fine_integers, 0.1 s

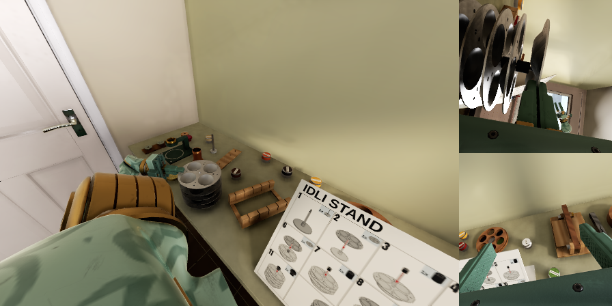R 440 -296 455, 85 18 -50, 22 -98 1, 110. L 210 562 141, 76 -65 0, 0 0 100, 1. Base. Head 59 34. Camera 134 76 536, 43 70 -56, 85 -52 0
43989,-29565,45460,-26166,-2907,-15150,11000,21003,56222,14096,14640,6778,6727,102,0,0,0,10222,5986

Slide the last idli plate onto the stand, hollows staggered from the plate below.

43997,-29568,45456,-26165,-2906,-15149,11000,21024,56229,13975,14714,6826,6693,0,-1,3,1,10210,5985
